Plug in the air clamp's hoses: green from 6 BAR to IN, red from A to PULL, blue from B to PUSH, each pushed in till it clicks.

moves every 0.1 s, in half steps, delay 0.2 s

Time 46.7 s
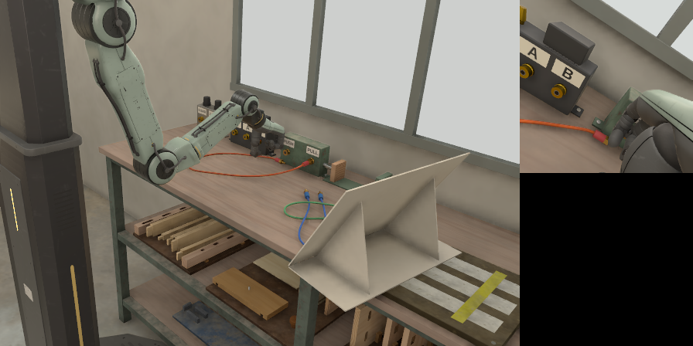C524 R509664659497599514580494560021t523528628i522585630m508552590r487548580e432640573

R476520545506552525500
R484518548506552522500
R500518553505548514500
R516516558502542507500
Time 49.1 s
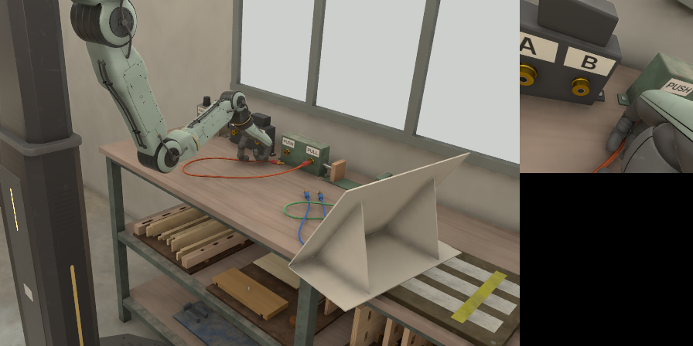C524 R498676666485599501591514538012t522534628i524578631m508553590r487549580e432638581

R477498467481452488500
R474500468483452487500
R477500470484456485500
R481498475485460486500
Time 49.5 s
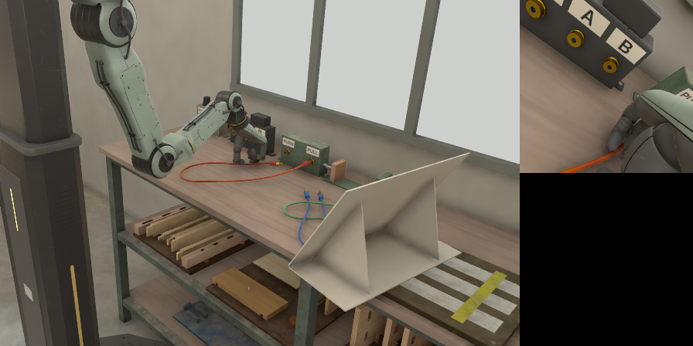C524 R494676657497598483573514567013t522534628i524579631m508553590r487548580e428640576

R497482490491460483500
R518470503495460476500
R537472508500458470500
R546482505501456466500
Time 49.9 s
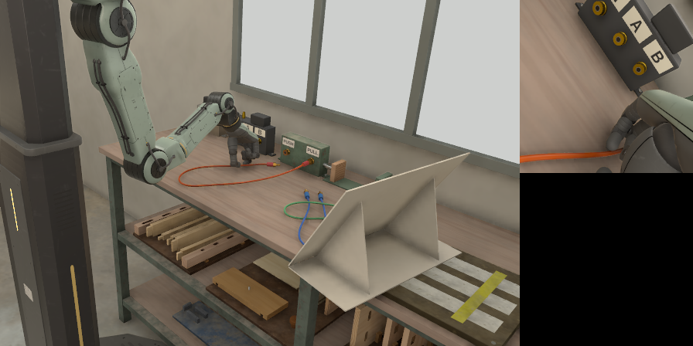C524 R492673653517596476549512586013t522534628i524579631m508552590r487548580e425642572

R547486501501456466500
R547488501503460467500
R540490500503466472500
R528494499501474478500
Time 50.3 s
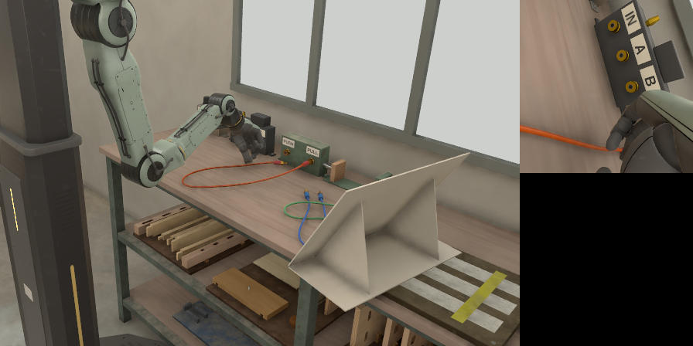C524 R504669655547587487520503598013t522534628i524579631m508552590r487548580e423643567

R516496499501486488500
R504500501501496496500
hold
hold
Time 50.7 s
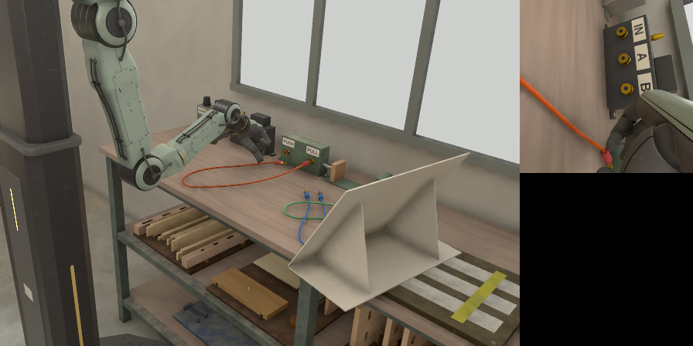C524 R509667655559581497505500600013t522534628i524579631m508552590r487548580e423643565

R500468500
R500434500
R500410500
R500400500
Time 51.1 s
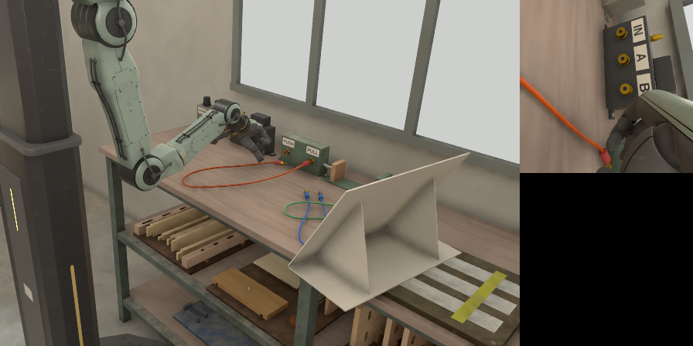C524 R509662655560580497505500600013t522534628i524579631m508552590r487548580e424643567

R502398501501506506500
R502406504503516512500
R502452507506532522500
R503502510508544529500
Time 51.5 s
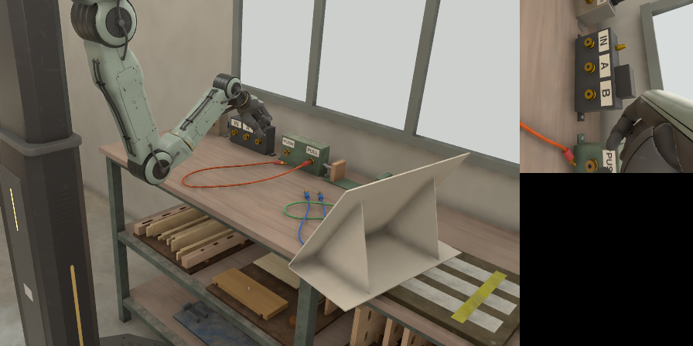C524 R509644655558581497506499600013t522534628i524579631m508552590r487548580e430641573

R503522512510550530500
R502522514511552529500
R503520512511552526500
R503518512511552521500
